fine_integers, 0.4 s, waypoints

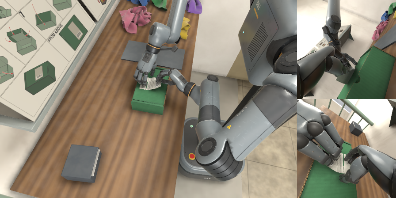R 483 -27 92, -2 -4 -100, 49 87 -4, 47, tips 17 14 124, 26 78 124, 6 78 124, -16 80 121. L 417 -11 109, 78 -19 -60, -41 57 -71, 0, tips 16 -43 123, 24 -53 124, 6 -53 124, -13 -51 121. Base. Camera 424 582 808, 5 -56 -83, -99 -11 2
48312,-2664,9182,-7959,-30322,685,4720,1675,1390,12362,2635,7752,12411,560,7769,12364,-1555,8001,12096,41720,-1090,10939,-9621,21065,-7178,0,1573,-4281,12342,2404,-5321,12417,560,-5332,12365,-1296,-5136,12056,0,0,0

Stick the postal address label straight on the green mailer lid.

48162,-2951,7978,-7950,-30180,1144,5550,1685,1395,12362,2735,8556,12612,560,8562,12663,-1566,8015,12098,41757,-1085,10948,-9632,21096,-7190,0,1557,-4153,12357,2405,-5432,12429,560,-5447,12384,-1294,-5244,12060,-1,0,0
